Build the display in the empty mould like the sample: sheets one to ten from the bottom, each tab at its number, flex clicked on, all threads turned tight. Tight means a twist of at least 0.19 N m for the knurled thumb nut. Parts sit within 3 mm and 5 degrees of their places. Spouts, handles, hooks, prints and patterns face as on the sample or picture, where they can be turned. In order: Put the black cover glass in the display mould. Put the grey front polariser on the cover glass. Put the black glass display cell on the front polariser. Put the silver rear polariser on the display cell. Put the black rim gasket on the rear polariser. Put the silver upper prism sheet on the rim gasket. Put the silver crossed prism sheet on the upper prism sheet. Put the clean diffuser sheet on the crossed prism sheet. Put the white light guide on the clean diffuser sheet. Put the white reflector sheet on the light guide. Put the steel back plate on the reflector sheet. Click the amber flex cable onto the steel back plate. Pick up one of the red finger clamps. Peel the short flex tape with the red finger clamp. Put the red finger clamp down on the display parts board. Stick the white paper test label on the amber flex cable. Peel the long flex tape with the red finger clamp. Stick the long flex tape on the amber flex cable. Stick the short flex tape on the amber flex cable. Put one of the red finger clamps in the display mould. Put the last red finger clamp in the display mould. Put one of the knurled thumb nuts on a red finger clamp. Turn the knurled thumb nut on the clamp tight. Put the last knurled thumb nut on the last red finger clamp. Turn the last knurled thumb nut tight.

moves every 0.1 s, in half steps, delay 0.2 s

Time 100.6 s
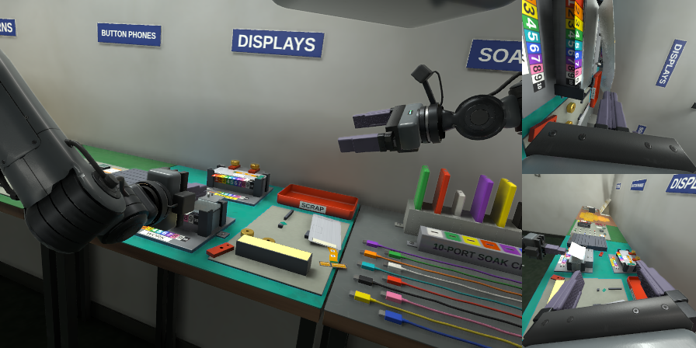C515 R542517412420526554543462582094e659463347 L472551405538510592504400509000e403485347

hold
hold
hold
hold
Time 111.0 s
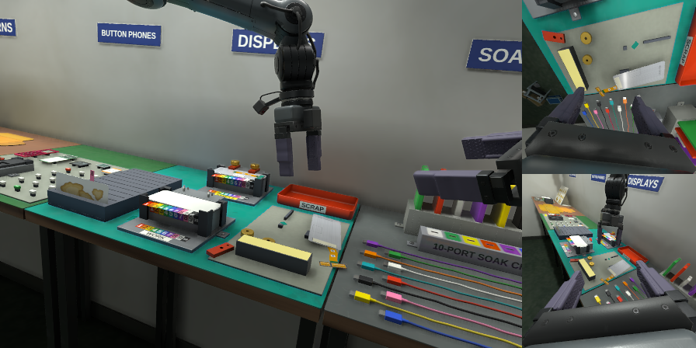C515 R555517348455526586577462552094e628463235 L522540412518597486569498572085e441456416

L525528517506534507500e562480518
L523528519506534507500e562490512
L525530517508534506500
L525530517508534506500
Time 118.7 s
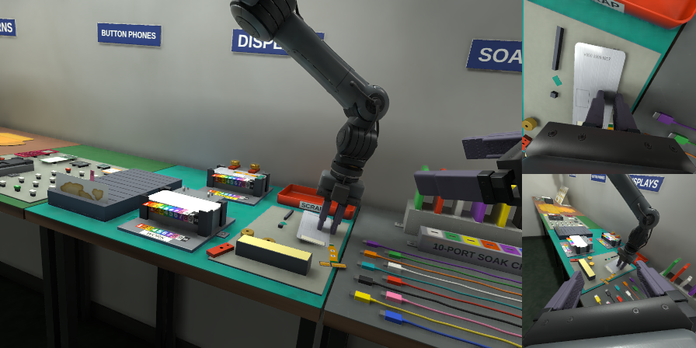C515 R555517348455526586577462552094e628463235 L543576427487599506597514478020e494464413

L500502500500500500497
hold
L502502500498500500497
hold
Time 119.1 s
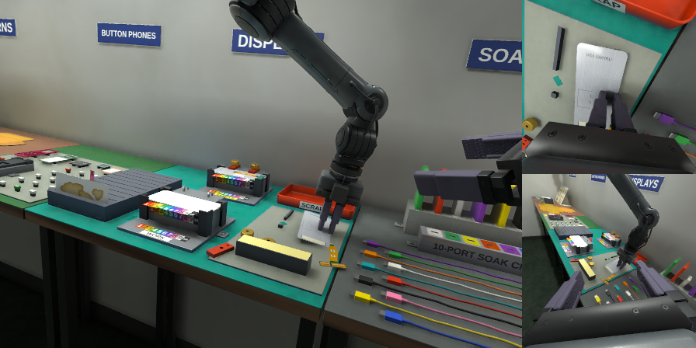C515 R555517348455526586577462552094e628463235 L543576427487599507597514478014e494464413

L501502498500500498497
hold
L500502498500500500497
hold
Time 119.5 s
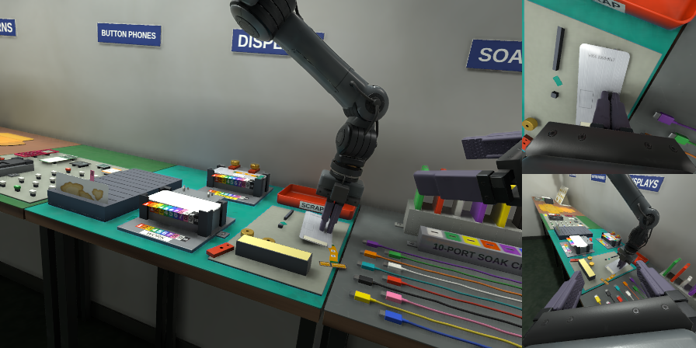C515 R555517348455526586577462552094e628463235 L543576427487599506597514478006e494464413

hold
hold
L500494500500500500540
L498486500500500500540
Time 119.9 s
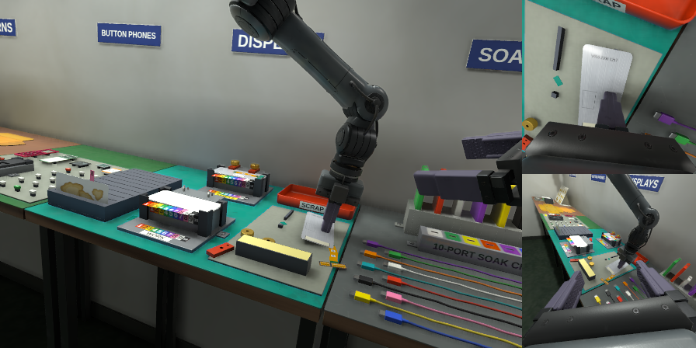C515 R555517348455526586577462552094e628463235 L543576427487599506597514478000e494464413

L486478503500500498540
L475476506500500500540
L481484505500500500540
L496496501500500500540
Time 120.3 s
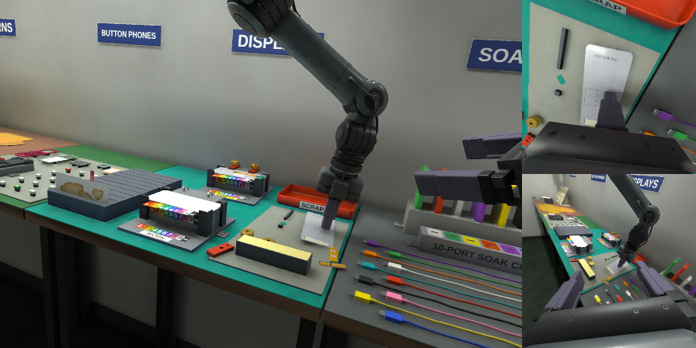C515 R555517348455526586577462552094e628463235 L543574426487599506597514478000e491463414

L502500500500500500540
L500500500500500500538
hold
hold
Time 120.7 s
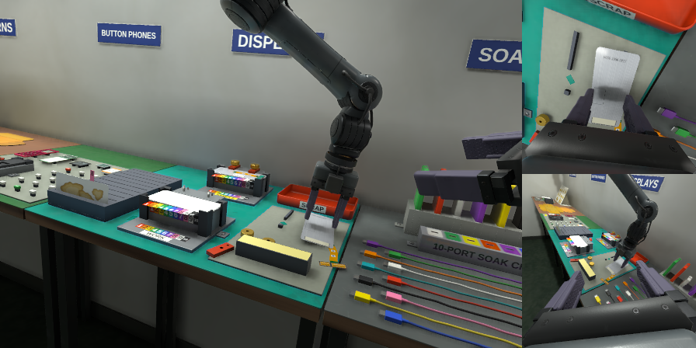C515 R555517348455526586577462552094e628463235 L540572427487599506597514478061e489461416

hold
L500512500499500496496
L498522500500500492500e482504502
L496524501500500492500
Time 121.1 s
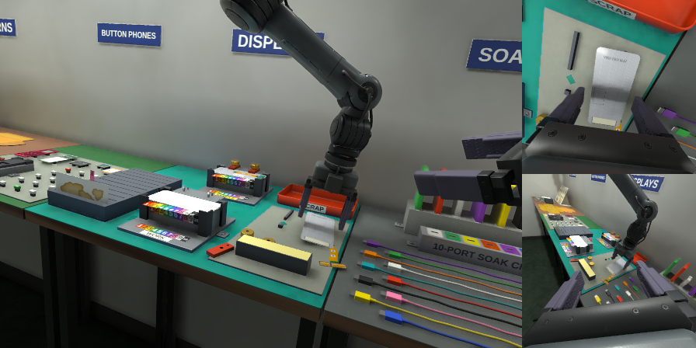C515 R555517348455526586577462552094e628463235 L539572427487599506597514478085e488461416

L498520500
L502512500
hold
hold
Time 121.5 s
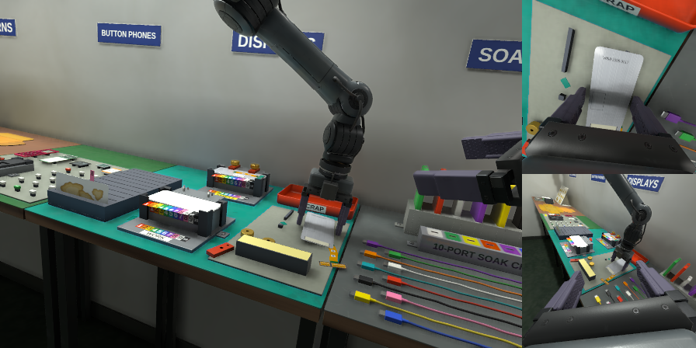C515 R555517348455526586577462552094e628463235 L539576427492599506597509478081e486463416

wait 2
L500502500502500500497
hold
L500500500500500500500
hold
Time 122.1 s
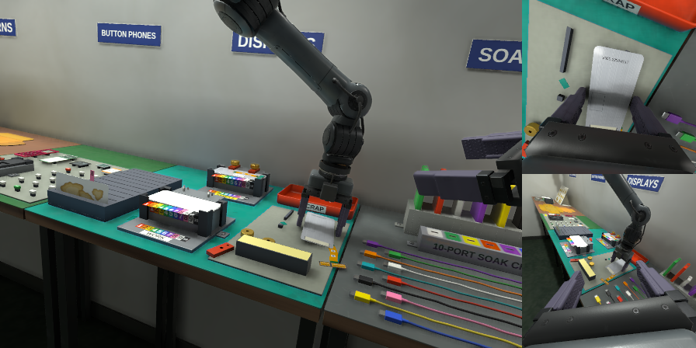C515 R555517348455526586577462552094e628463235 L539577427493600506597509478080e486463416

L500500500500500500497
L500500500
L500500500500500500497
hold
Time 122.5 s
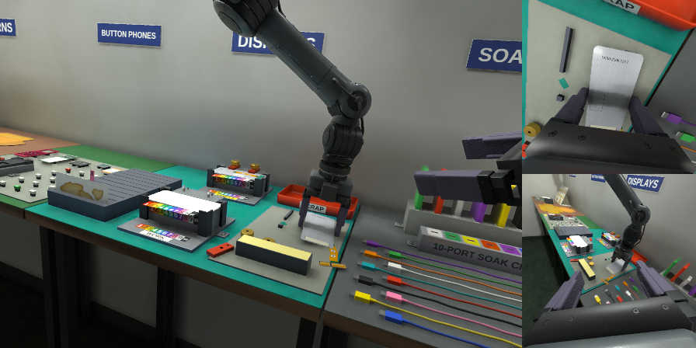C515 R555517348455526586577462552094e628463235 L539577427493600506597508478074e486463416

L500500500500500500497
hold
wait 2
L498484500
L492468500500496500500
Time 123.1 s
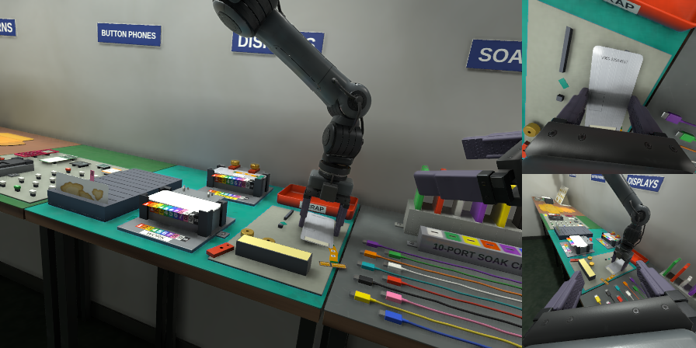C515 R555517348455526586577462552094e628463235 L539577427493600506597508478071e486463416

L467464500500482498500
L441468494500470498500
L428470493500464498500
L429470495497462497500
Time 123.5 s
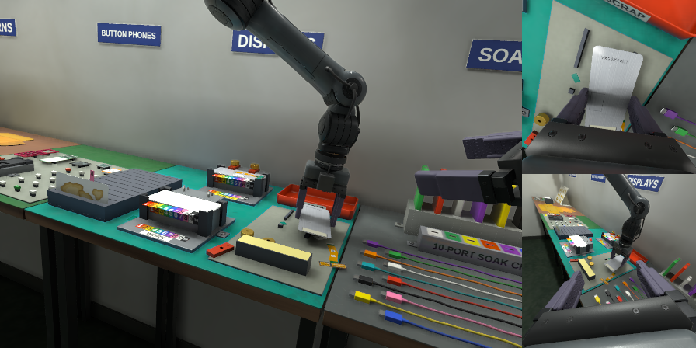C515 R556517348455526586577462552094e628463235 L534571427493600505599508487071e480460418

L429470495497462497500
L427472495500464498500
L426474493500464498500e419480495
L428476493497462497500e420480491
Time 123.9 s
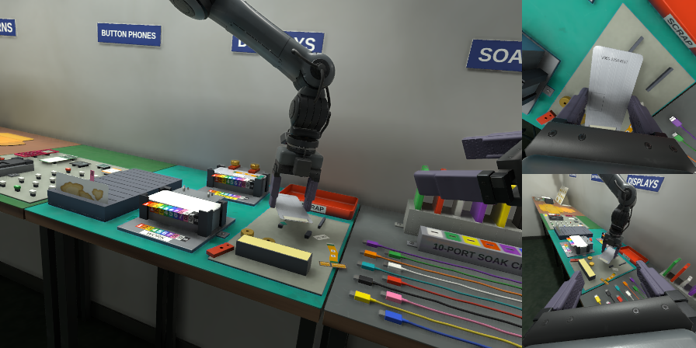C515 R555517348455526586577462552094e628463235 L518564426494600503599505515071e461457420

L429482495499462496500
L427488495500462498500
L427490495500464498500
L429492495499464496500
